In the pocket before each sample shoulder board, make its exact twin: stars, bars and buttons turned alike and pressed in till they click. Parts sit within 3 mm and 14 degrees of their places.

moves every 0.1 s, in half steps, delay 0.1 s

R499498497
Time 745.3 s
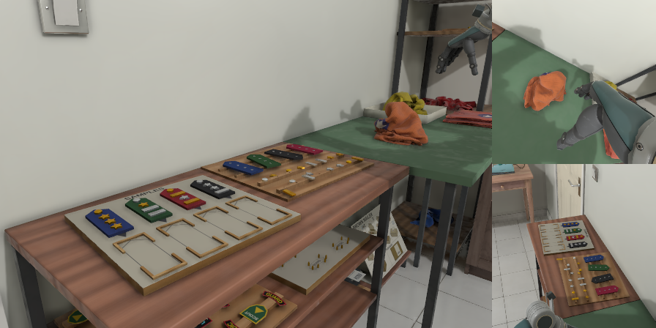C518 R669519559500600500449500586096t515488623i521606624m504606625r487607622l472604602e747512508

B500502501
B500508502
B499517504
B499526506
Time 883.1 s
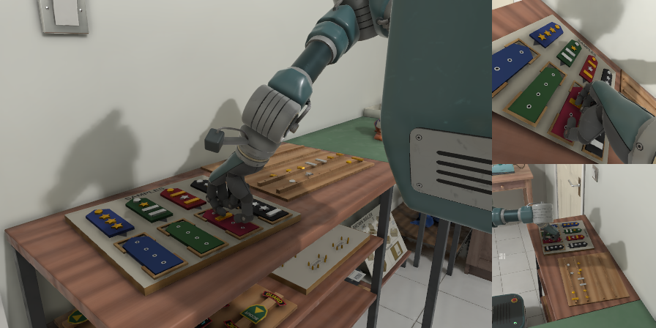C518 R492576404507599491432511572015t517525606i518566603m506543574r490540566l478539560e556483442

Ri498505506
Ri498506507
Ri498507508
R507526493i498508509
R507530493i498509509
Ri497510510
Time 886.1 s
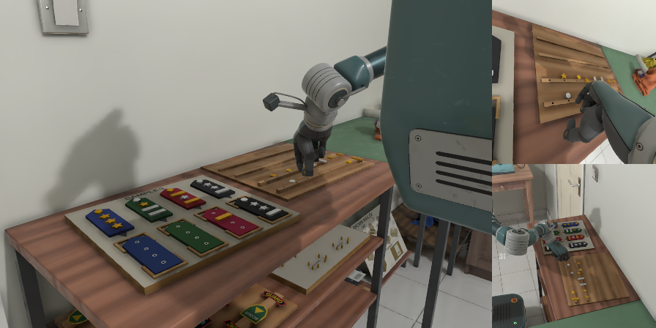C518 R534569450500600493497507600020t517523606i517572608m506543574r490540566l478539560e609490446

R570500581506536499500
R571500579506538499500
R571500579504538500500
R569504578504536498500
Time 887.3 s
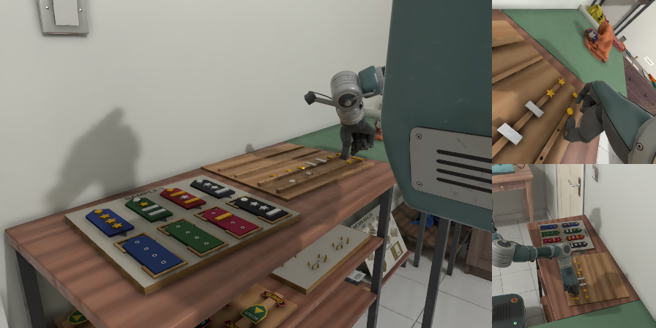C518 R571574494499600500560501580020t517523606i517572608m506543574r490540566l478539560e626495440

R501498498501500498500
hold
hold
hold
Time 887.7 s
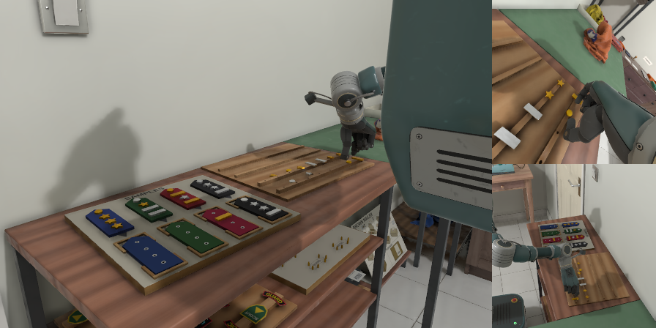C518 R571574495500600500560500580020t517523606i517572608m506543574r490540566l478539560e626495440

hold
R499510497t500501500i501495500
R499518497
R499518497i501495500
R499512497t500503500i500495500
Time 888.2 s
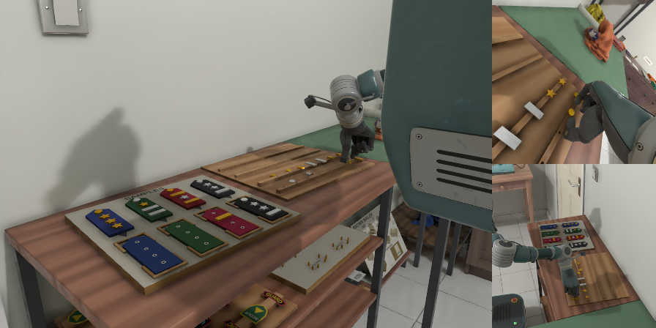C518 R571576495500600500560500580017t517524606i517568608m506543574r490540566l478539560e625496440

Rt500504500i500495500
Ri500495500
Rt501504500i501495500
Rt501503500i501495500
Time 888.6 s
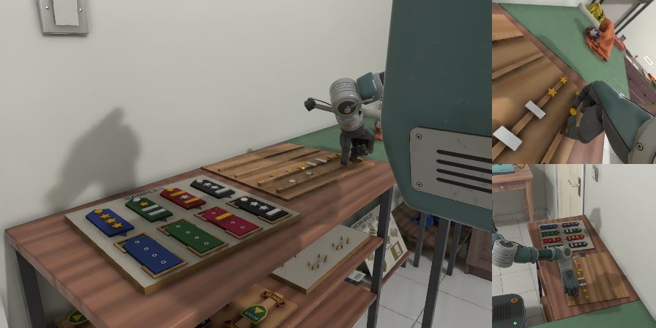C518 R571578495500600500560500580009t517528607i518561608m506543574r490540566l478539560e625496440

Rt501503500i501495500
Rt500504500i500495500
Rt500504500i500497500
Rt500504500i500501500
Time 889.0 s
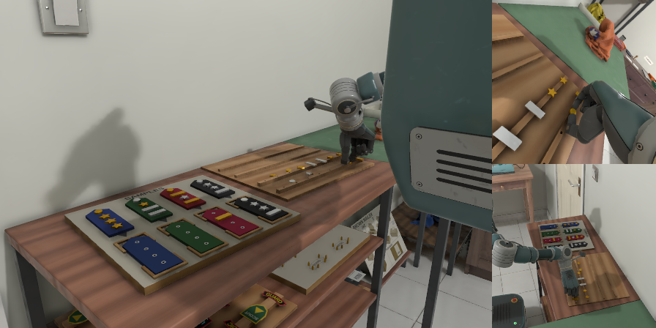C518 R571577495500600500560500580004t518531607i518557608m506543574r490540566l478539560e625496440

Rt500501498i501497498l501500499
Rt500502498i501495497m500500498r500500498l501501498
Rm500500497r500500497l501500497
R499500497t501503499i501494498m500500497
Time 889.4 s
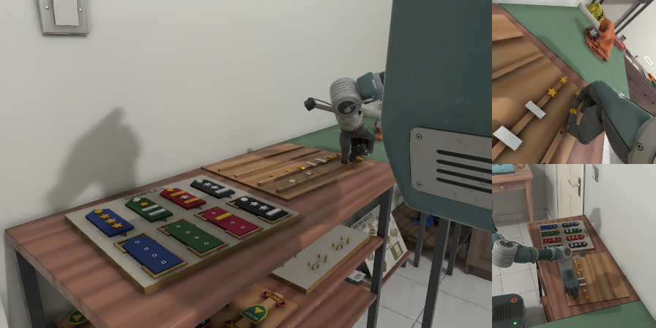C518 R571577495500600500560500580003t518532606i519558608m507543573r490540565l479539558e625496440

Rt501504498i501493497m500500497r500500497l500500497
Rm500500497r500500497
Rt500505497i501492495m500500497l501501498
Rm500500497r500500497l501501498
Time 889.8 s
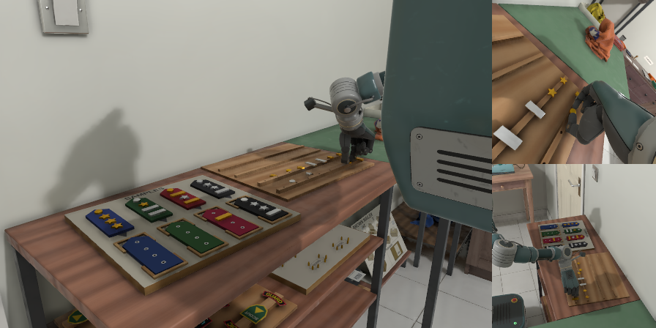C518 R571577495500600500560500580003t518533607i518558609m507543569r490540561l479539555e625496440

hold
Ri502492496m500500497r500501497l500500498
R499496497
R499490497m500500497r500501498l500501498
R498482496
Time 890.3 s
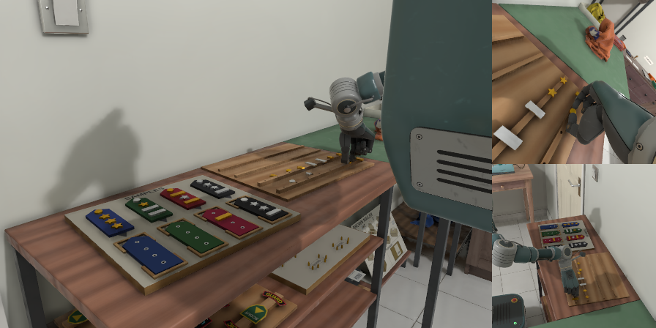C518 R571577495500600500560500580003t518533607i519558609m507543565r490541558l479540553e625496440

R495478492
R484476481500502500500m500501499r500501499l500501499
R471476468500504500500
R450480451500504500500
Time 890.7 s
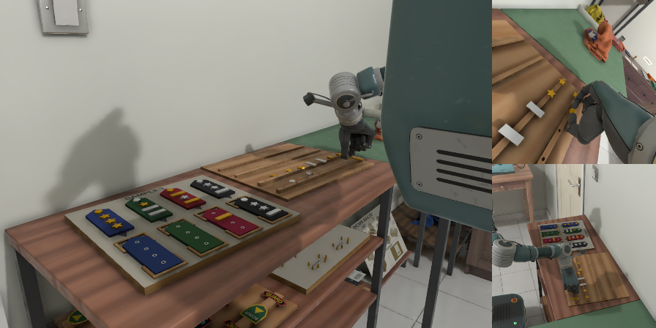C518 R569573493500600500560500580003t518533607i519558609m507544563r490541557l479541551e625495440

R434484439500506500500t501505497m500501500r499502499
R426492429500506500500
R422496424500506500500e431492524
R423500422500506500500
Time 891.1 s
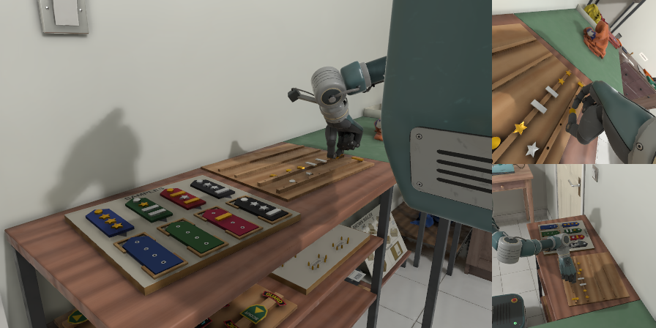C518 R557570482500600500563500578004t518533607i519558609m507545563r490543556l478542551e617494444

R422498421500508500500
R422498421500508500500
R421500423500506500500
R422500424498506499500
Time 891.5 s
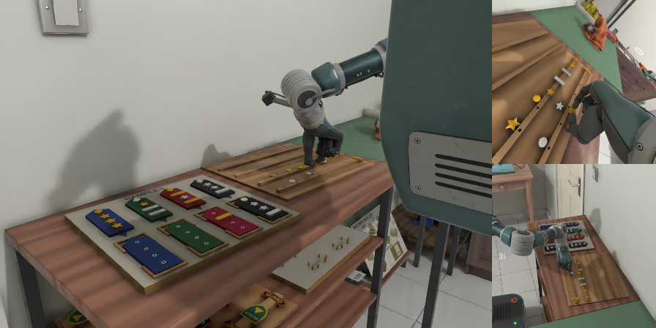C518 R541570466500600501567499574004t518533607i519557609m507545563r490543556l478542551e600494448

R422500424497506501500
R421498423499506502500e399492496
R422500421500506500500e391482490
R422498421500508500500e389476481
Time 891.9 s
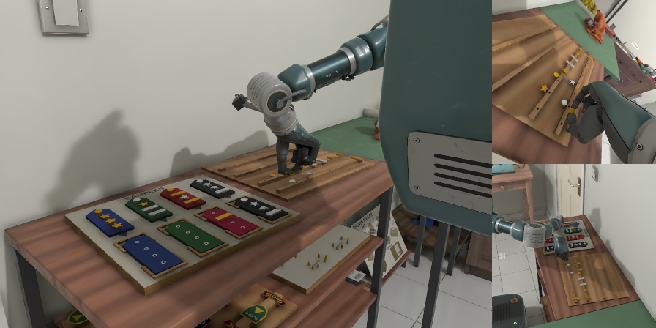C518 R524571450500600500570500571004t518533607i519557609m507545563r490543556l478542551e581494449

R422500421500508500500e394482474
R422500424500506500500e396482467
R422502424500506500500e400484460
R422504424499506502500e407498457
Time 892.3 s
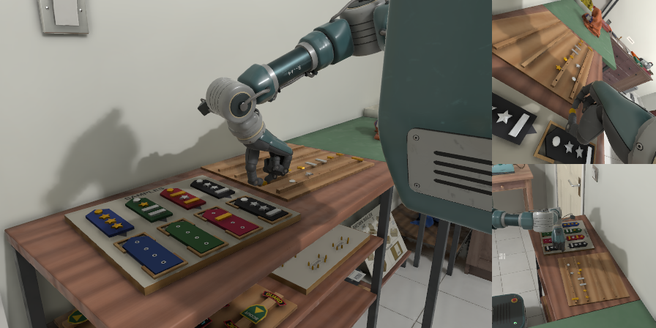C518 R508571434500600501574499568004t518533607i519557609m507545563r490543556l478542551e557490443

R422504424499506502500
R428506430500506500500
R439510439500506500500
R455508456
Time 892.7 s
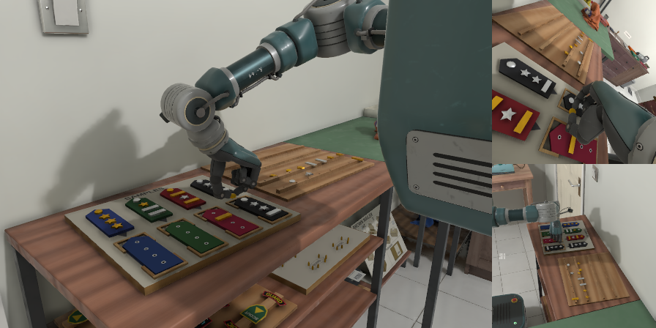C518 R490572418500600501577499564004t518533607i519557609m507545563r490543556l478542551e535492431

R469506469499502502500
R486502484
R497502493
hold
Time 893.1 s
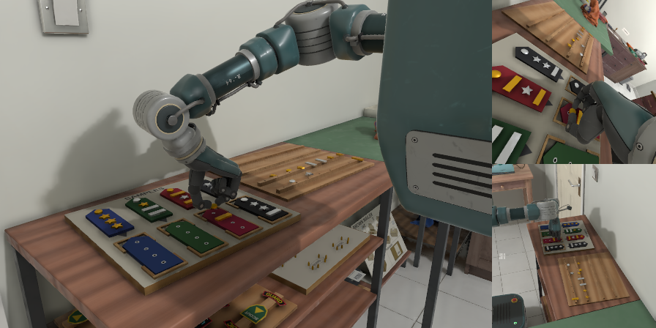C518 R485573412500600500578500562004t518533607i519557609m507545563r490543556l478542551e532494428

hold
R499498497
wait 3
R501504498
R500508500501502498500
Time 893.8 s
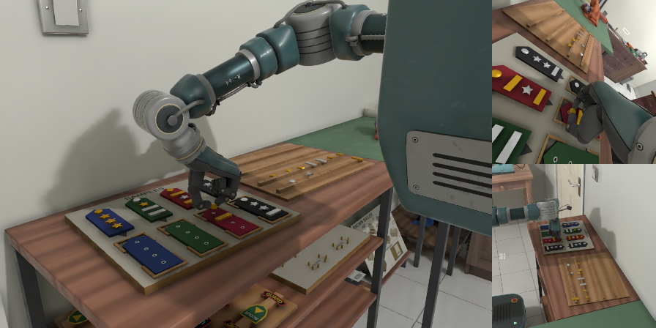C518 R484573412500600500578500563004t518533607i519557609m507545563r490543556l478542551e532494428

R500510500
R499510497
hold
hold
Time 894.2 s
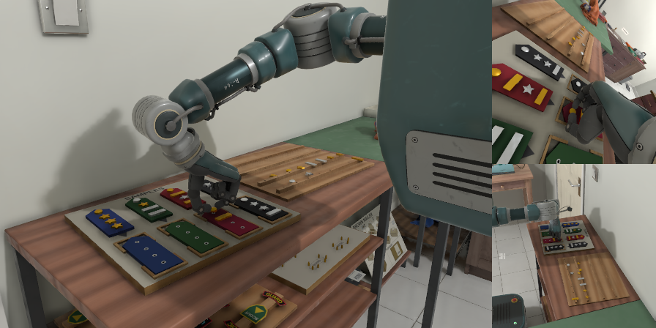C518 R484576412501600500579499562004t518533607i519557609m507545563r490543556l478542551e531495428

R501500498
hold
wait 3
Rt500502499i500496498
R499500497t500499500i500499500
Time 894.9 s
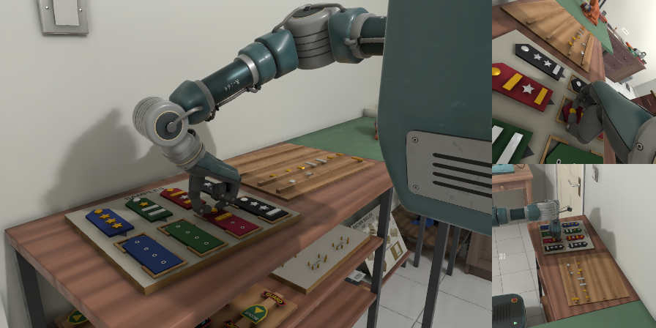C518 R485576413500600500579500562004t518533607i519557609m507545563r490543556l478542551e531496428

Ri500501500
Rt500498500i500502500
Rt500497500i500503500
Rt499494500i499508499m500499504r500499502l500499501
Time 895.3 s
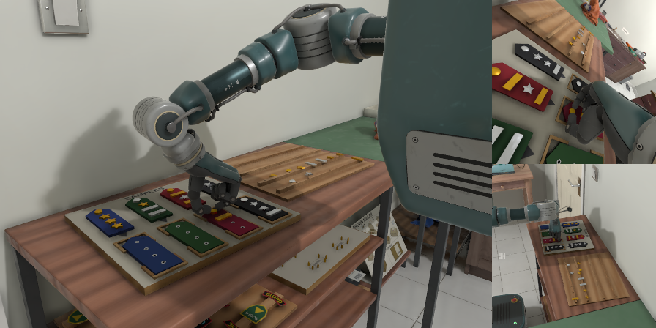C518 R484576413500600500579500562005t518532607i519558609m507545563r490543556l478542551e531496428

Rt499491501i498511499m500498507r500498506l501498505
Rt499495500m500498508r500498504l500498504
Ri499504500m500500506r500497504l501498504
Rt500501499m500501504r500498504l500499504
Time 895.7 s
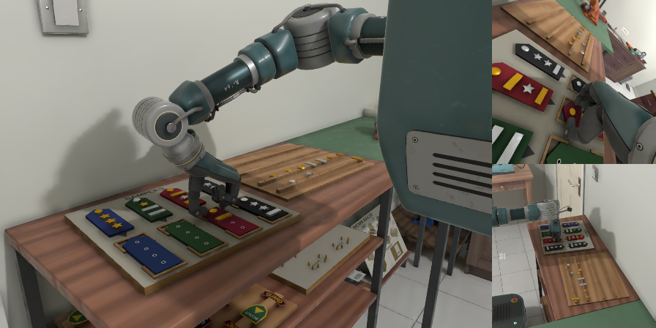C518 R484576413500600500579500562018t517523607i518569608m507543569r490541560l478540554e531496428

Rm500501503
hold
R499494497r500500502l501500502
R499486497
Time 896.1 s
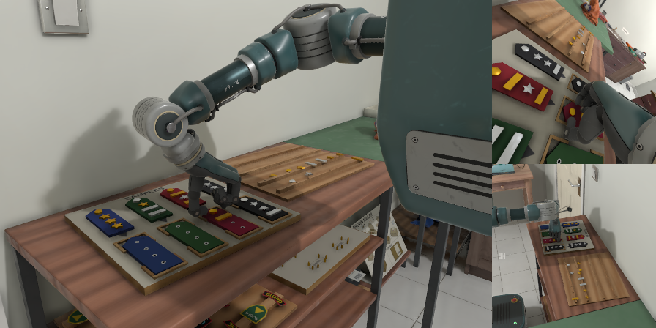C518 R484576413500600500579500562018t517524606i517569608m507544574r490539564l478539558e531496428

R492484490496500507500r500501501
R476490478486500519500r500501501
R472502476483500520500
R482516487490500513500
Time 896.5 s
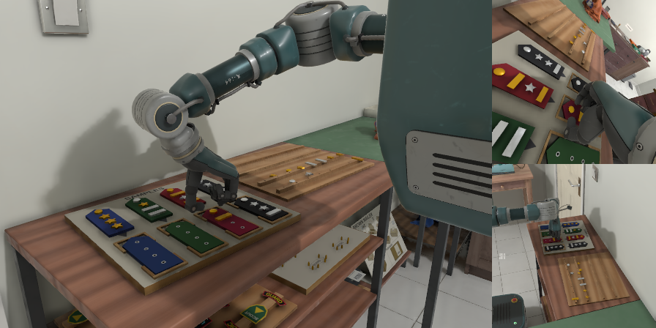C518 R482573410494600496578507562017t517524606i517569608m507544574r490540566l479539560e532495429

R496528495
R499534497
R498534496i499502503
R496530495
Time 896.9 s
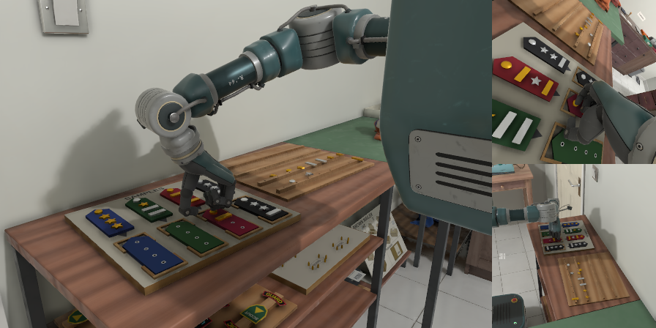C518 R480576409489599492578513561016t517524606i518567603m507544574r490540566l479539560e533496430

Ri498505507
Ri498506508
Ri498507509
R496516495t499498500i497509510
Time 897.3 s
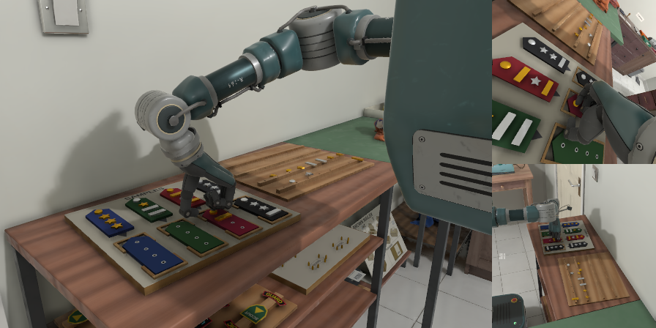C518 R480576409490599494578512561016t517524606i518566602m507544574r490540566l479539560e532497429

R496494495i497510511
R499486494i497511510
R502488497
R506490499
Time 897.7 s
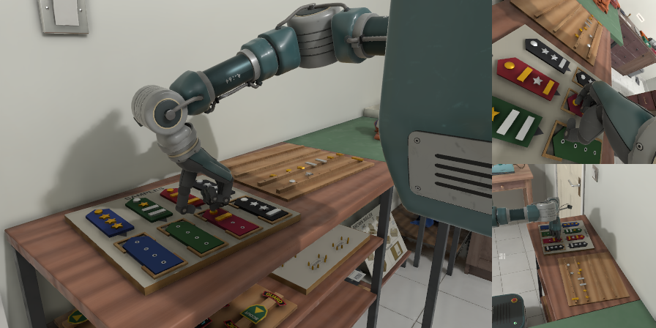C518 R479574409490599492578513562020t516523606i516571610m507544574r490540566l479539560e532495429

R507488500i499505501
R514484508500500500500i500502499
R525480520501500498500i501496496
R540482539501498498500i501494495
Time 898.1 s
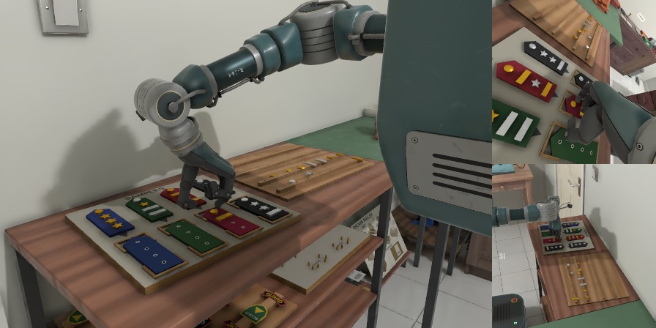C518 R480571410489599492578514561024t516522606i515578613m507544574r490540566l479539560e534494431

R555486555502498497500i501495496
R569492568503498495500
R576496575505496496500
R577498578505496496500
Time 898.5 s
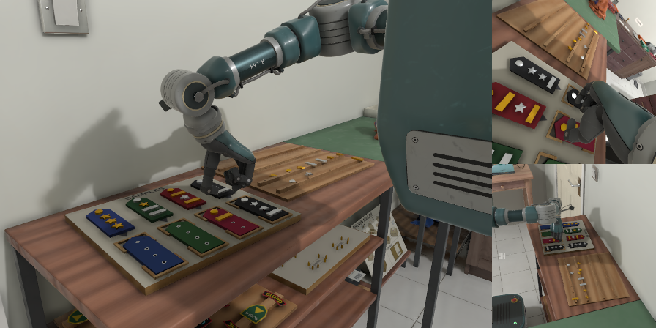C518 R491569421491599493577511562021t516522606i517572608m507544574r490540566l479539560e545490438

R577500578
R577500578503498495500e582484527
R579500577503498495500
R578500576505496496500
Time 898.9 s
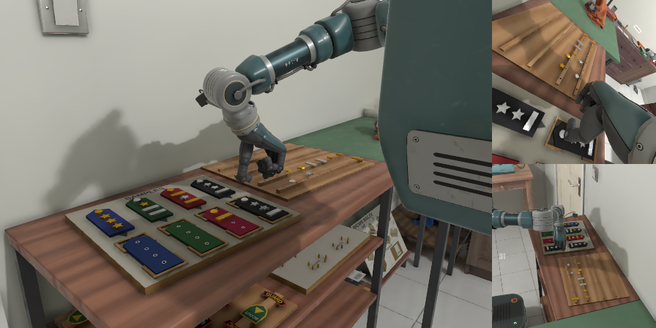C518 R507569438494600495576508564020t516522606i517572608m507544574r490540566l479539560e563488445

R577504578505496496500
R577508578505498496500
R578510579505498496500
R574512574505498496500
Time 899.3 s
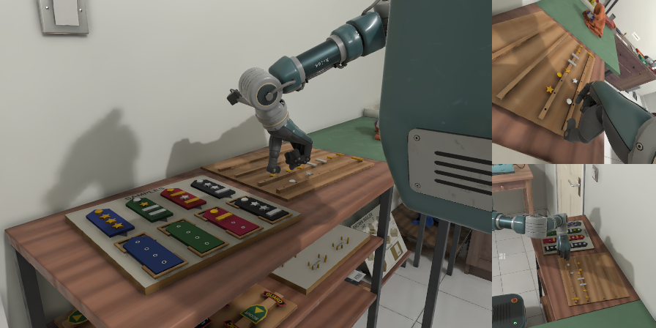C518 R526570457497600497575504566020t516522606i517572608m507544574r490540566l479539560e584487448

R566514564505498496500e557502500
R553514551505498496500
R536512536
R521508520
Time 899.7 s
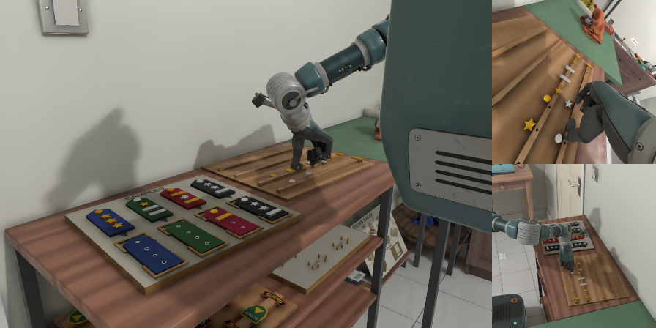C518 R538573469499600499574501568020t516523606i517572608m507544574r490540566l479539560e593487448

R509504508
hold
hold
hold
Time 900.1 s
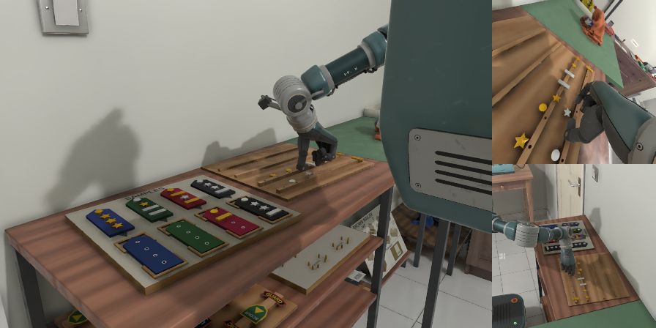C518 R541574472500600500574500568020t516523606i517572608m507544574r490540566l479539560e595488448

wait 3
R500502496
R500506496
R500510496500502500500
R499512497e499516502
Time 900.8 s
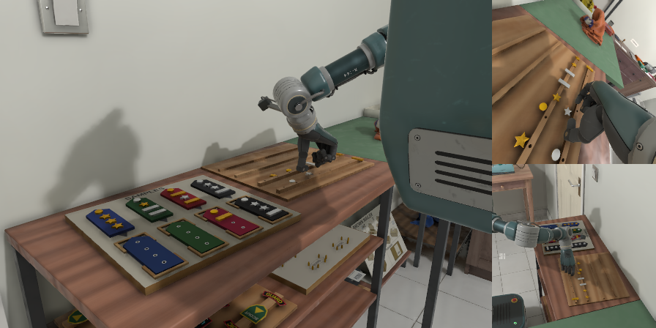C518 R541575472500600500574500568020t516522606i517572608m507544574r490540566l479539560e595488448

R499508497
hold
hold
hold
R499506497t501503500i501495500
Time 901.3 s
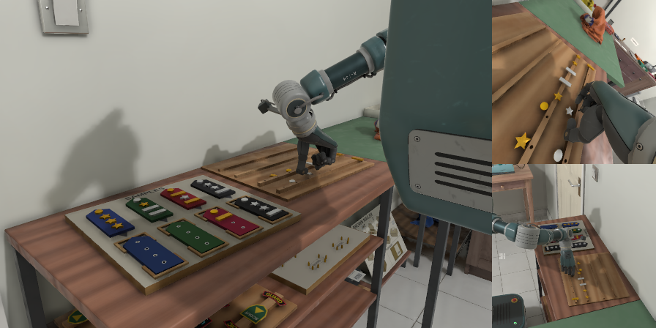C518 R541576472500600500574500567020t516522606i517572608m507544574r490540566l479539560e595490448

R499512497
R501512498t501503500i501495500
R501506498t500503500i500495500
Ri500495500
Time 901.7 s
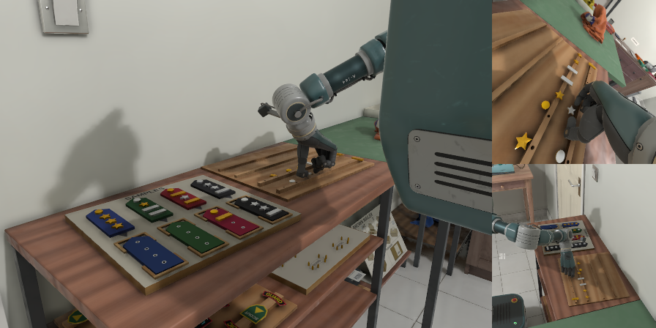C518 R541579472500600500574500567015t517526606i518566608m507544574r490540566l479539560e594491449

Rt500503500i500495500
Rt501503500i501495500
Rt501503500i501495500
Rt500504500i500495500
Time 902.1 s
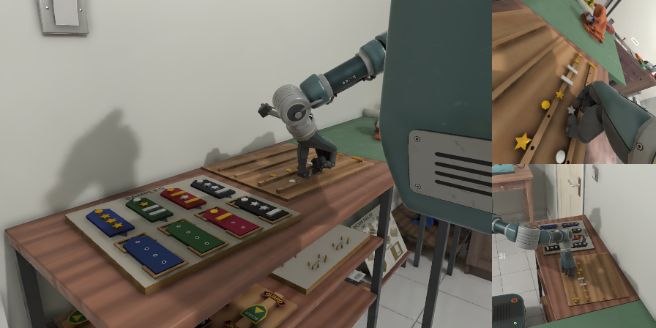C518 R541579472500600500574500567008t518529607i518560608m507544574r490540566l479539560e594491449

Rt500504500i501495500
Rt500504500i501495500
Rt500504500i501495500
Rt500501498i500498498
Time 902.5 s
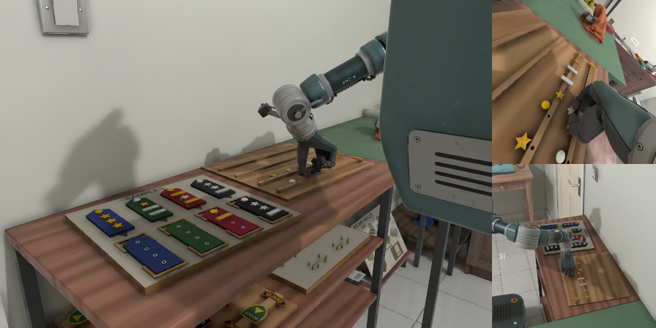C518 R541579472500600500574500567002t517533607i519556609m507544574r490540566l479539560e594491449

Rt500503497i500496496m500500498r500500498l500500498
Rt501506496i501494495m500500497r500500497
R499494497m500500497l501500497
R499488497m500500497r500500497l501501497
